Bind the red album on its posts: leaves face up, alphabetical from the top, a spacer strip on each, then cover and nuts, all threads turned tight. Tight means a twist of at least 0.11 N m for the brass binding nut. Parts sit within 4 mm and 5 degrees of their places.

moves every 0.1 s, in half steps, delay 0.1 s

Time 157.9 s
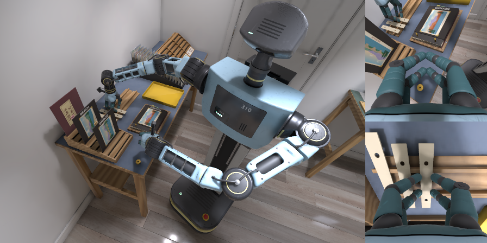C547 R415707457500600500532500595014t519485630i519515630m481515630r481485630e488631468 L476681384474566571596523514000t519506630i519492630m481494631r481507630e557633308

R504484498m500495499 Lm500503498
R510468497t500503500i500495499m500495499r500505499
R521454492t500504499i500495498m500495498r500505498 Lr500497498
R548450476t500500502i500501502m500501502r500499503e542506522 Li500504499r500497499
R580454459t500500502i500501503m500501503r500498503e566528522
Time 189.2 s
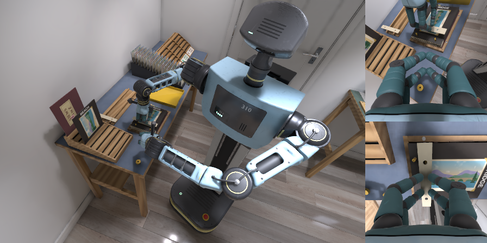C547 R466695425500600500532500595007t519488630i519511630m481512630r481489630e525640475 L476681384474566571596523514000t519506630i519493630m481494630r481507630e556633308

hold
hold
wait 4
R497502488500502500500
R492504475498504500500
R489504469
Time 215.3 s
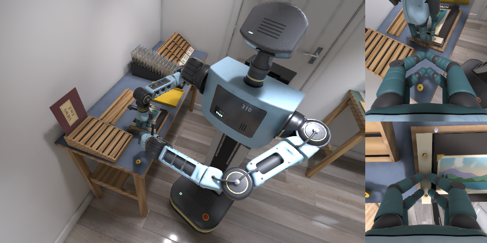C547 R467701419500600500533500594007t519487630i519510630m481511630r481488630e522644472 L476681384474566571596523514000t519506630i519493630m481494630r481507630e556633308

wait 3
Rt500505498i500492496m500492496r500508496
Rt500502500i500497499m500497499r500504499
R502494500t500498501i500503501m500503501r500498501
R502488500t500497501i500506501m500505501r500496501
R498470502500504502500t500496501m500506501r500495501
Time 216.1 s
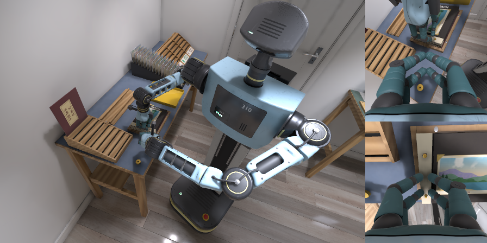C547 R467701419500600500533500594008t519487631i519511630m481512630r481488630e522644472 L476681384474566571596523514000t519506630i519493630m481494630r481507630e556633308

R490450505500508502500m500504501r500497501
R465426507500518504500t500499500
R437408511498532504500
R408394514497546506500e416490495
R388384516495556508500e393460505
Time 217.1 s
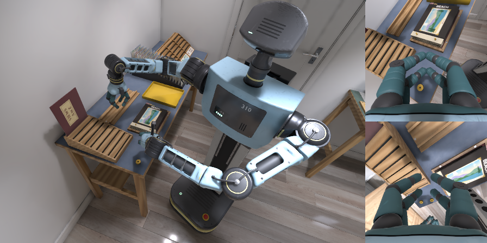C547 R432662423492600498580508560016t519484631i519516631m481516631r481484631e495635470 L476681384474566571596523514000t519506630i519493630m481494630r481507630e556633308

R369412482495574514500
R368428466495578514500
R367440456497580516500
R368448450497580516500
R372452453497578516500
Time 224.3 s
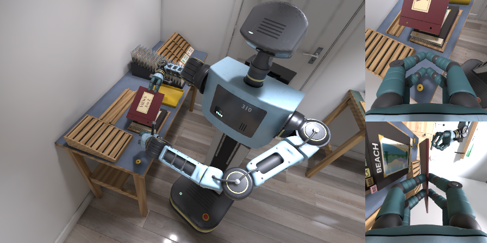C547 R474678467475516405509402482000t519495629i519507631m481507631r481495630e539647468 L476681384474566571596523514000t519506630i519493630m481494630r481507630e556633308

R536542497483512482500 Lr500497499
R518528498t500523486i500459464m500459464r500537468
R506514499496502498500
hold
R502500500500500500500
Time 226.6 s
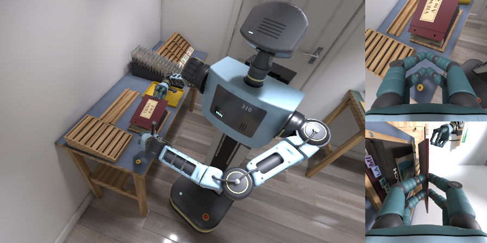C547 R479689465468505405498400495000t519495629i519507631m481507631r481495630e540650464 L476681384474566571596523514000t519506630i519493630m481494630r481507631e556633308

R502514498
R502516498
R502514500
R502510500
hold
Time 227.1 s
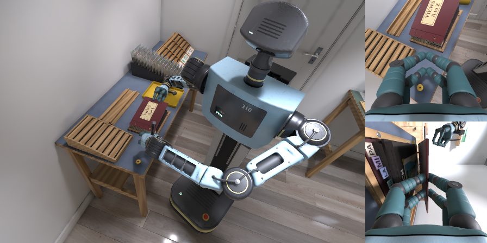C547 R479693465468504405498400496000t519494629i519507631m481507631r481495630e537651464 L476681384474566571596523514000t519506630i519493630m481494630r481507631e556633308

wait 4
Rt500522488i500459461
hold
hold
hold
R502500500
R504500502m500458461r500537470
hold
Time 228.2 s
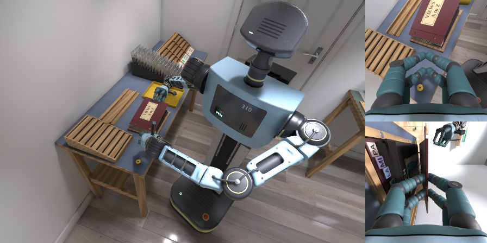C547 R479694465468504405498400496000t519494629i519507631m481507631r481495630e536651465 L476681384474566571596523514000t519506630i519493630m481494630r481507631e556633308

R504502500 Lr500497499
R502504500
hold
Lr500497498
hold
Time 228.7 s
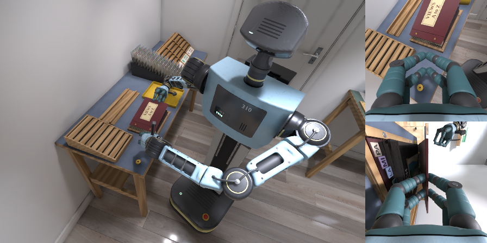C547 R479695465468504405498400496000t519494629i519507631m481507631r481494630e536651465 L476681384474566571596523514000t519506630i519493630m481494630r481507631e556633308

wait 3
Lr500497499
hold
hold
R502498498504500500500t500517492i500463468m500462468r500531478
R502498498510500497500t500511496i500469477m500468477r500524486
R502496498521500494500t500507498i500476484m500476484r500516492
R502496498531500491500t500505499i500482489m500482489r500511495
R502496496537500489500t500504499i500486493m500486492r500508497
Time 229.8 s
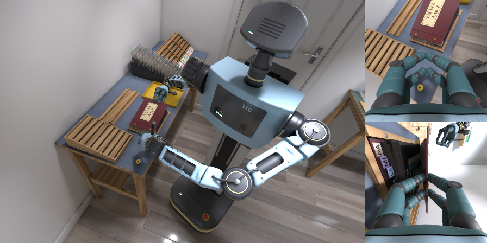C547 R479695465468510406497401490000t519493630i519507631m481507631r481493630e538650465 L476681384474566571596523514000t519506630i519493630m481494630r481507630e556633308

R502498496541500488500t500503499i500490495m500489495r500507498
R500500496541500488500t500503499i500492496m500492496r500506498
R500502496541500486500t500503499i500494497m500494497r500505498
R500508496539500487500t500503499i500495498m500495498r500505498e533486495
R500514496537500487500t500503499i500496498m500496498r500505498e525500486
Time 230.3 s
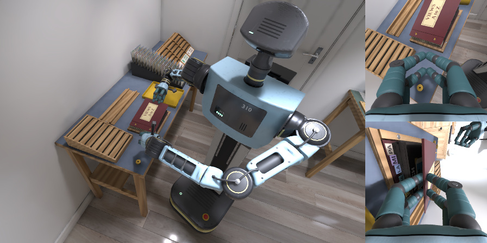C547 R480695465471540413487408462000t519491631i519507631m481507630r481491632e549644466 L476681384474566571596523514000t519506630i519493630m481494630r481507630e556633308

R500514496531500491500i500497498m500497499r500505498e518510483
R500512496523500494500t500503499r500505498e509510485 Lr500496499
Ri500497499m500498499r500505498e505508490
R500504498i500497499
R500502498502500498500
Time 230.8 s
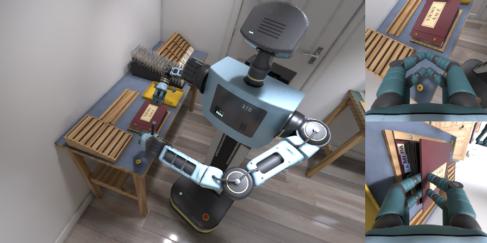C547 R480698465474559424482419444002t519489632i519508630m481507630r481489632e553644463 L476681384474566571596523514000t519506630i519493630m481494630r481507630e556633308

Rm500498500
Ri500498500
hold
R502498500502500500500t500502499i500499500m500499500r500503499 L505494490502498498500t500499500i500502499m500502499r500499499
R504496504504500498500t500501500i500500499m500500499r500501500e500504496 L512484477503496492500t500508501i500494500m500494501r500506500
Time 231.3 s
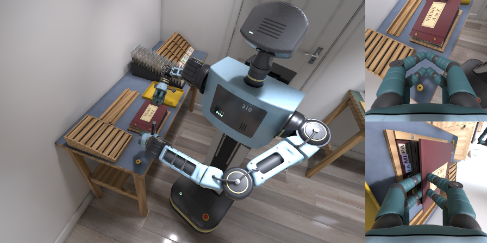C547 R480699465475560424481420443002t519489632i519508631m481507631r481489632e553644464 L476681384474566571596523514000t519506630i519493630m481494630r481507631e556633308

R507492515512498497500t500498500i500502500m500502500r500498500e500504496 L522468452505494484500t500516501i500485501m500485501r500514501
R512486527518496496500t500496500i500504500m500504500r500496500e502498500 L537452421508488475500t500518501i500483501m500483501r500516501
R513482531528486498500t500490499i500511500m500511500r500490499e503486510 L551442394511484469500t500513500
R511480529534470507500t500487499i500514500m500514500r500486498e497488512 L561440375511478463500t500506500i500493500r500507500
R510480521539452513500t500491499r500489498e491492511 L568444363509476461500i500498500
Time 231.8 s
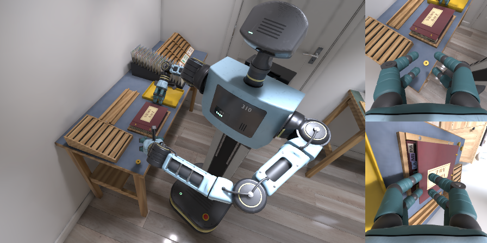C547 R481697470479569431483428433015t519483632i519514631m481514631r481483632e554644463 L483672370478566572597507523031t519524631i519477632m481478631r481522632e562630297

R507480515540438520500i500507500r500495499e491490513 L569450357507472461500
R503482508536436521500e495484516 L571456354505470460500t500499500
R503486506529448517500r500501500e497484514 L571458354503468462500
R504490504519466512500t500501500 L573462354503468464500i500501500m500501500r500499500
L573464356501466468500
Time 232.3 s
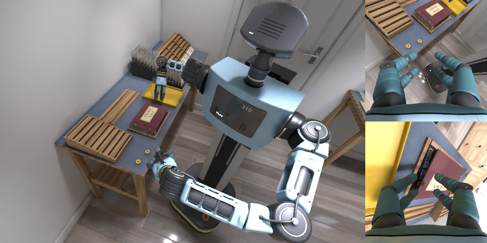C547 R482694473494584446522448417031t519476631i519523631m481523631r481476631e553641466 L497662339481568571588479544032t519524631i519476631m481476631r481524631e579622279

R502498500504492502500 L573466356501464470500
L573466356500460472500
L573468356500458474500
L573470360500456478500e594464480
L563474379500460482500
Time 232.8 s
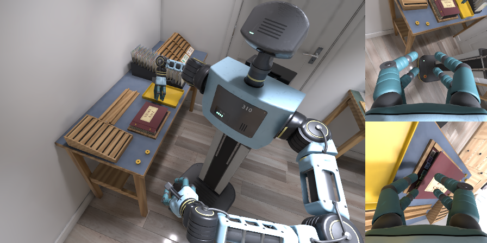C547 R482693473496585448528451417030t519477631i519523631m481523631r481476631e553640467 L512656308475572565565463566031t519524631i519477631m481477631r481523631e600616271

L550480406499468488500
L531488441499480492500
L517494469
L505498488500496498500
hold
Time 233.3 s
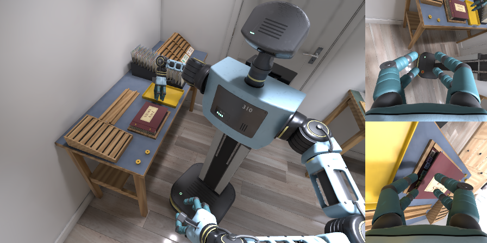C547 R483693473496585448528451417030t519477631i519523631m481523631r481476631e553640467 L520652292469574559550459577031t519524631i519477631m481477631r481523631e612611269

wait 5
R500500502 L500500502
hold
hold
hold
R502498500 L502498500
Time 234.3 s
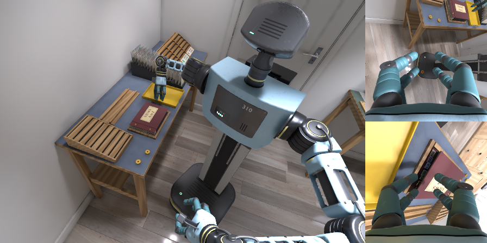C547 R482693473496585448528451417030t519477631i519523631m481523631r481476631e552640467 L519652292469574559549459577031t519524631i519477631m481477631r481523631e612611269

R502490500e502490500 L502488500e500488500
R502474500e502474500 L502472500e500472500
R502454502e502458500 L502454500e500456500
R502442502e502448500 L502442500e500448500
R502440502e502446500 L502440500e500446500
R502444500e502446500 L502444500e500446500
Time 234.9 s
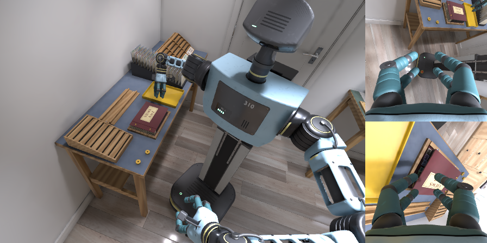C547 R482687473496585448528451417030t519477631i519523631m481523631r481476631e553634467 L519646292469574559549459577031t519524631i519477631m481477631r481523631e612605269

R502456500e500450498 L502454500e500450500
R502472500e498466498 Le500464500
Re498482498
hold
hold
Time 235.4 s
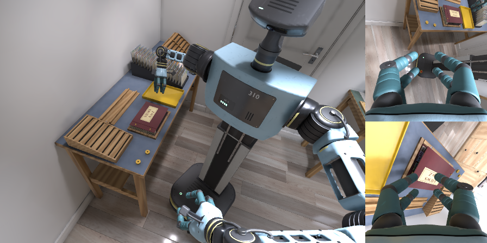C547 R482678473496585448528451417030t519477631i519523631m481523631r481476631e553625467 L519638292469574559549459577031t519524631i519477631m481477631r481523631e612596269

hold
R499502488502490500500
R497506470506476501500
R491510437512452503500
R486516406516428503500
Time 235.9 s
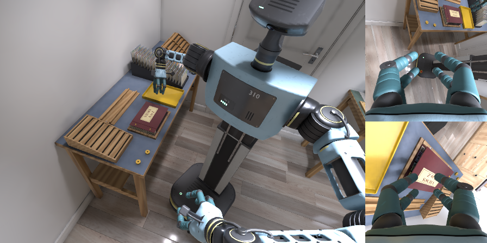C547 R482679470500586450535453419030t519477631i519523631m481523631r481476631e552625467 L519638292469574559549459577031t519524631i519477631m481477631r481523631e612596269

R482520380520408506500 L500498500
R482522366519396508500
R482524362519392512500
R484524360517392514500e412510520
R484524358515390517500e398514513
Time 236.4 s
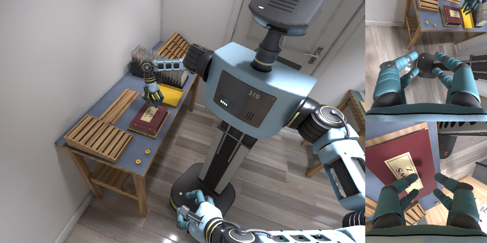C547 R478685441525594475587467462030t519477631i519523631m481523631r481476631e539626472 L519637292469574559549459577031t519524631i519477631m481477631r481523631e612596269

R486522358510390521500e385512508
R486522358506390523500e372510499
R486524360504390524500e361510486
R486524360500390524500
R486524362496392524500
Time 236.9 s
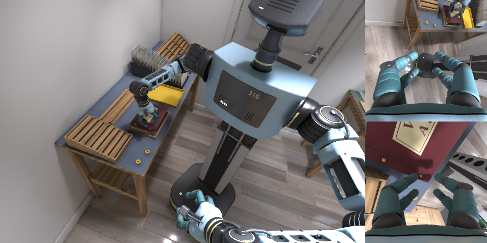C547 R475691411519598501591482539030t519477631i519523631m481523631r481476631e510628471 L519637292469574559549459577031t519524631i519477631m481477631r481523631e612596269

R486524362492394523500e369510436
R486524362488398521500e393522420
R484524360488412517500e420542405
R482526360489430513500e445556393
R483528372491452509500e469558395
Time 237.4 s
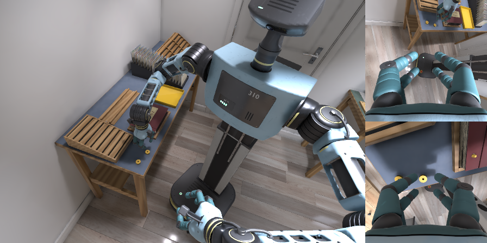C547 R471696384504600504549495587030t519477631i519523631m481523631r481476631e490632458 L519637292469574559549459577031t519524631i519477631m481477631r481523631e612596269

R487530394493468505500
R494526431
R497520464
R499510488496498502500
R500504498
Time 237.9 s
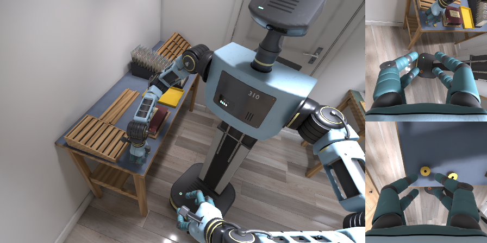C547 R469702367500600501532499595030t519477631i519523631m481523631r481476631e486641441 L519637291469574559549459577031t519524631i519477631m481477631r481523631e612596269

R502500500498500500500
hold
R500500500
hold
hold
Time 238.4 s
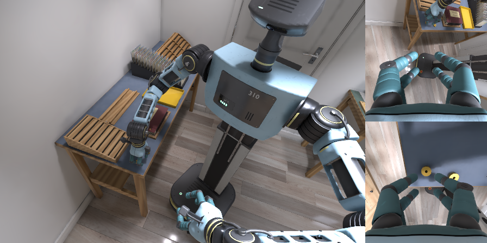C547 R469702367500600501532499595030t519477631i519523631m481523631r481476631e486641441 L519637291469574560549459577031t519524631i519477631m481477631r481523631e612596269

hold
R502506502
R502514502
R504528502500498500500
R504536502500496500500
R502538500
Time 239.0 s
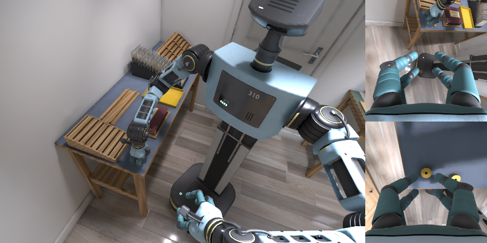C547 R469705367500600501531499595030t519477631i519523631m481523631r481476631e487642441 L519637292469574559549459577031t519524631i519477631m481477631r481523631e612596269

R502534502
R500526500
R502516502
R502508500
hold
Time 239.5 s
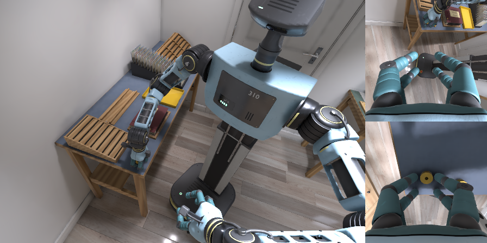C547 R469711367500600500530499595030t519477631i519523631m481523631r481476631e488643440 L519637292469574559549459577031t519524631i519477631m481477631r481523631e612596269

hold
hold
Rt500505500i500496500m500496500r500504500
hold
Rt500505500i500496500r500504500
Rt500505500i500496500m500496500r500504500
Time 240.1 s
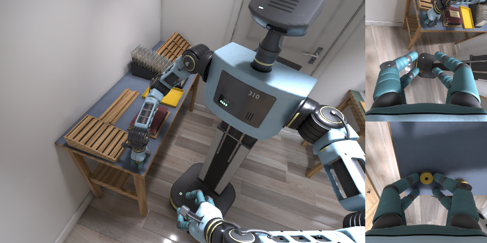C547 R469712367500600500530500595024t519481631i519521631m481521631r481479631e488643440 L519637292469574560549459577031t519524631i519477631m481477631r481523631e612596269

Ri500496500m500496500r500504500
Rt500499500i500501500r500504500
Rt500502499i500498499m500500501r500501500
Rt500505498i500493498m500496499r500504499
Rt500509497i500488496m500491497r500509497
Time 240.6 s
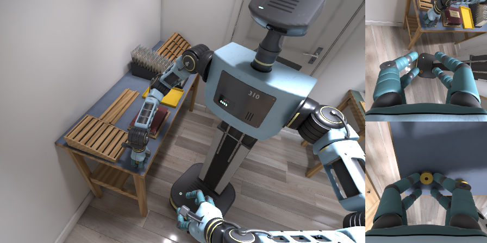C547 R469712367500600500530500595022t519482631i519520631m481517631r481483631e488643440 L519637292469574560549459577031t519524631i519477631m481477631r481523631e612596269

Rt500509497i500486496m500489496r500511496
hold
R502494502t500509497i500485495m500495498
R502490502i500486495
R500478504498496500500
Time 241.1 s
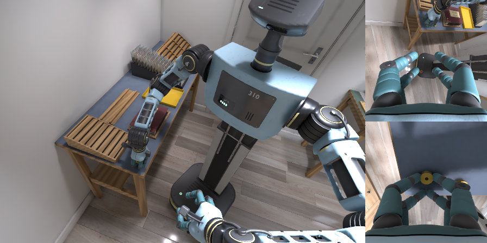C547 R469711367500600500530500595019t519484631i519519631m481507627r481493627e488643440 L519637292469574560549459577031t519524631i519477631m481477631r481523631e612596269

R499466510498490500500
R493456530500472502500
R487454555500452502500e473450554
R482458585500426500500e465420575
R477462604500406500500e458386587
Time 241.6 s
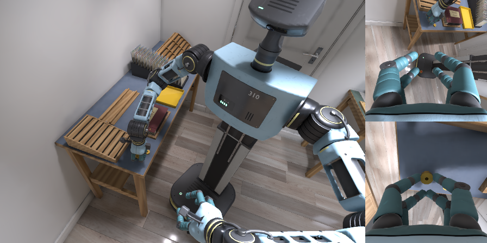C547 R468704373499600500512501599019t519484631i519519631m481507627r481493627e485638445 L519638291469574560549459577031t519524631i519477631m481477631r481523631e612596269

R474464618502396500500
R473466620502394500500
R479470601502404500500
R485476579500418498500e417276444
R488480565500430498500
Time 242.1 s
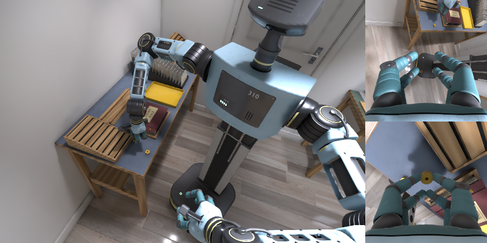C547 R462697397499600500442500582018t519484631i519519631m481507627r481493627e473603460 L519637292469574559549459577031t519524631i519477631m481477631r481523631e612596269

R485480577502428498500
R477478598502416500500
R474482616502408500500
R471488626500410500500
R471496620500426500500
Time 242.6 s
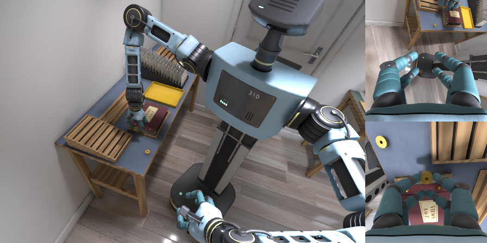C547 R458694415500600500406500534018t519484631i519519631m481507627r481493627e464569444 L519637292469574560549459577031t519524631i519477631m481477631r481523631e612595269

R475506602500448502500e495482465
R482512573502470502500e498504498 L502500500
R490512541e502514518
R498510520502494500500e504512522
hold
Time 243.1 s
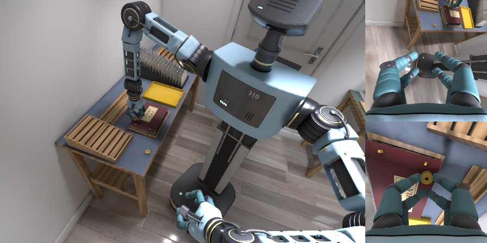C547 R454695432500600500400500504018t519484631i519519631m481507627r481493627e464565439 L519637292469574559549459577031t519524631i519477631m481477631r481523631e612596269

hold
hold
hold
hold
hold
hold
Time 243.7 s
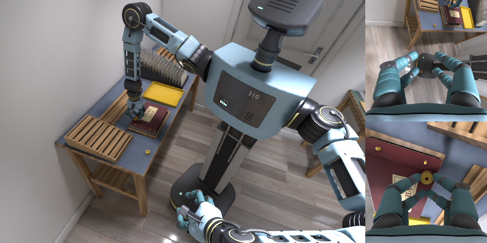C547 R454696433500600500400500504018t519484631i519519631m481507627r481493627e464566441 L519637292469574559549459577031t519524631i519477631m481477631r481523631e612596269

hold
hold
R504498498
hold
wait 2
R505500486
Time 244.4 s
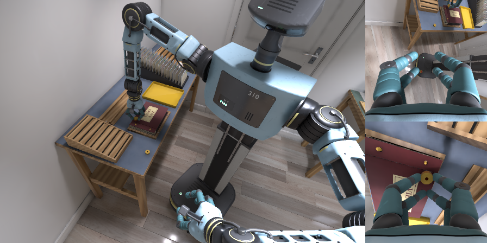C547 R454696433500600500400500504018t519484631i519519631m481507627r481493627e464566441 L519637292469574559549459577031t519524631i519477631m481477631r481523631e612596269

R504502474
R505504466
R505506468
R506506480
R505506492
